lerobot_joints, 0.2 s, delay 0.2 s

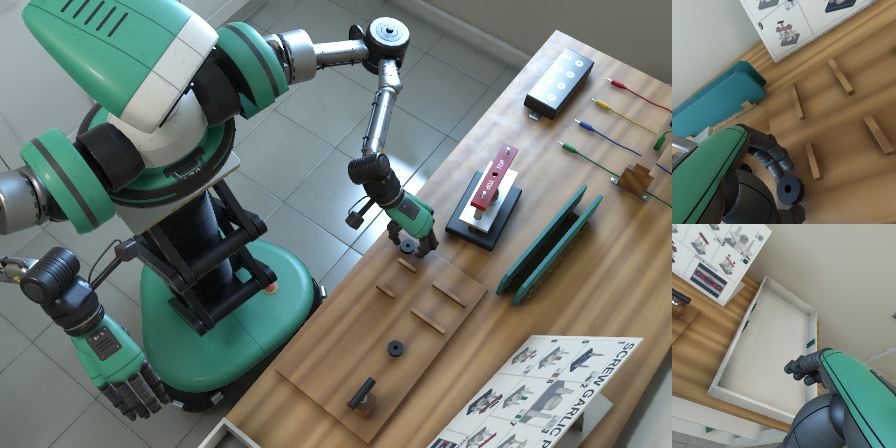R joints 8 116 29 115 104 -72 37, 457 -299 1168, 0 0 -100, 100 0 0, 96, tips 15 -12 123, 21 106 124, 4 106 125, -13 107 122, -28 104 102. L joints 65 73 -61 128 45 -84 76, 478 274 909, 0 0 -100, -92 -38 0, 36, tips 15 -20 124, 23 -71 125, 6 -71 125, -10 -40 66, -21 -39 60. Torso joints 222. Base. Camera 935 -289 2223, -39 32 -86, 65 76 -2
{"right_j1.pos": 8.3, "right_j2.pos": 115.8, "right_j3.pos": 28.9, "right_j4.pos": 114.7, "right_j5.pos": 104.4, "right_j6.pos": -71.8, "right_j7.pos": 36.6, "right_grip.pos": 100, "right_thumb_x.pos": 15.0, "right_thumb_y.pos": -12.0, "right_thumb_z.pos": 123.1, "right_index_x.pos": 21.1, "right_index_y.pos": 105.6, "right_index_z.pos": 124.2, "right_middle_x.pos": 4.0, "right_middle_y.pos": 106.3, "right_middle_z.pos": 125.3, "right_ring_x.pos": -12.5, "right_ring_y.pos": 106.7, "right_ring_z.pos": 121.6, "right_little_x.pos": -28.1, "right_little_y.pos": 104.4, "right_little_z.pos": 102.2, "left_j1.pos": 65.4, "left_j2.pos": 72.6, "left_j3.pos": -60.9, "left_j4.pos": 128.2, "left_j5.pos": 45.0, "left_j6.pos": -84.2, "left_j7.pos": 76.0, "left_grip.pos": 37, "left_thumb_x.pos": 14.9, "left_thumb_y.pos": -20.4, "left_thumb_z.pos": 124.1, "left_index_x.pos": 23.3, "left_index_y.pos": -71.3, "left_index_z.pos": 125.0, "left_middle_x.pos": 6.2, "left_middle_y.pos": -70.6, "left_middle_z.pos": 125.1, "left_ring_x.pos": -9.7, "left_ring_y.pos": -39.9, "left_ring_z.pos": 66.2, "left_little_x.pos": -21.4, "left_little_y.pos": -39.4, "left_little_z.pos": 59.6, "t1.pos": 222.0, "forward.pos": 0.0, "left.pos": 0.0, "turn_left.pos": 0.0}

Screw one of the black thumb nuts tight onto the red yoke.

{"right_j1.pos": 8.3, "right_j2.pos": 115.7, "right_j3.pos": 28.9, "right_j4.pos": 114.6, "right_j5.pos": 104.4, "right_j6.pos": -71.8, "right_j7.pos": 36.6, "right_grip.pos": 100, "right_thumb_x.pos": 14.9, "right_thumb_y.pos": -12.0, "right_thumb_z.pos": 123.1, "right_index_x.pos": 21.1, "right_index_y.pos": 105.6, "right_index_z.pos": 124.3, "right_middle_x.pos": 3.9, "right_middle_y.pos": 106.3, "right_middle_z.pos": 125.3, "right_ring_x.pos": -12.6, "right_ring_y.pos": 106.7, "right_ring_z.pos": 121.6, "right_little_x.pos": -28.2, "right_little_y.pos": 104.3, "right_little_z.pos": 102.2, "left_j1.pos": 65.4, "left_j2.pos": 72.5, "left_j3.pos": -60.9, "left_j4.pos": 128.2, "left_j5.pos": 45.0, "left_j6.pos": -84.2, "left_j7.pos": 76.0, "left_grip.pos": 24, "left_thumb_x.pos": 15.0, "left_thumb_y.pos": -26.8, "left_thumb_z.pos": 124.1, "left_index_x.pos": 23.3, "left_index_y.pos": -64.8, "left_index_z.pos": 125.0, "left_middle_x.pos": 6.2, "left_middle_y.pos": -62.5, "left_middle_z.pos": 125.1, "left_ring_x.pos": -9.7, "left_ring_y.pos": -39.9, "left_ring_z.pos": 66.2, "left_little_x.pos": -20.9, "left_little_y.pos": -39.5, "left_little_z.pos": 59.1, "t1.pos": 222.0, "forward.pos": 0.0, "left.pos": 0.1, "turn_left.pos": 0.0}
